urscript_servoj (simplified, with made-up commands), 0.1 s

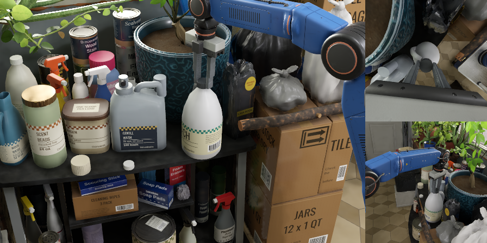R joints -29 21 75 1 83 89, 920 286 281, 0 1 -100, -87 -49 0, 43. Camera -459 764 1112, 79 -23 -56, -28 -96 0
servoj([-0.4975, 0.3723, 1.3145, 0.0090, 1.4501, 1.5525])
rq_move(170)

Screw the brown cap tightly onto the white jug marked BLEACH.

servoj([-0.4945, 0.3786, 1.3397, 0.0119, 1.4264, 1.6853])
rq_move(190)
